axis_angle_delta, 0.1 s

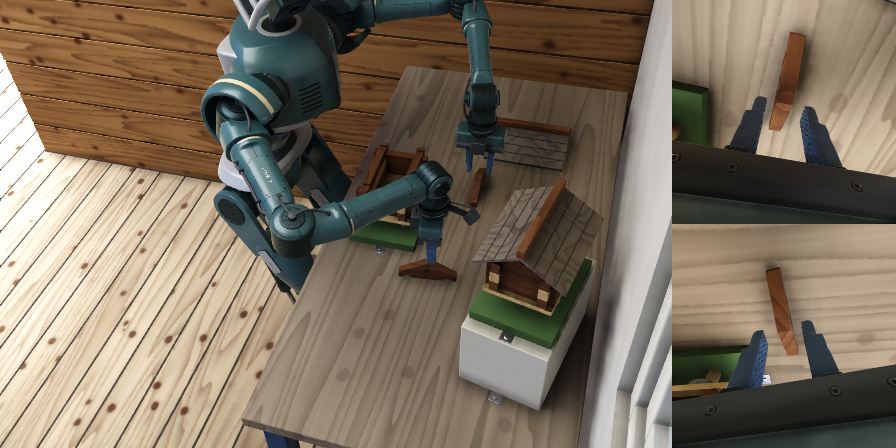R 475 -184 92, -1 0 -100, 29 -96 0, 36. L 466 125 75, 0 0 -100, 99 17 0, 36. Base. Camera 924 -1248 1359, -38 59 -71, 88 47 -8

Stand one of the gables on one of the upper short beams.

right position: 0.0 0.0 0.0
left position: -0.1 0.3 -3.6; rotation: -0.24 -0.19 0.95 0.1
base: 0.0 0.0 0.0
